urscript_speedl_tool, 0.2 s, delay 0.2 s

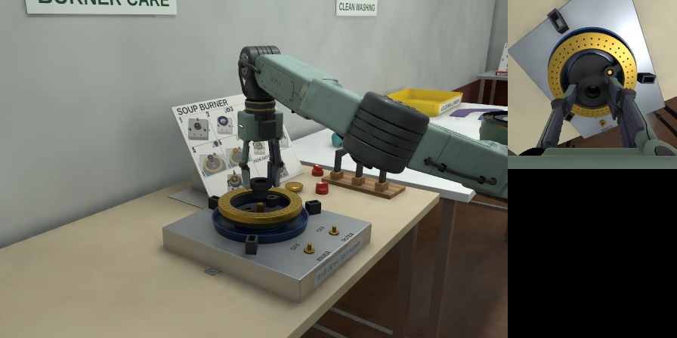R 10 325 934, -1 100 0, 93 1 37, 50. Base. Camera 479, 0 31 95, 100 1 0

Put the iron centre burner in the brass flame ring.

speedl(in_tool([0.000, 0.000, 0.000, 0.00, 0.00, 0.00]), a=5)
rq_move(168)
set_base([0.000, 0.000, 0.00])
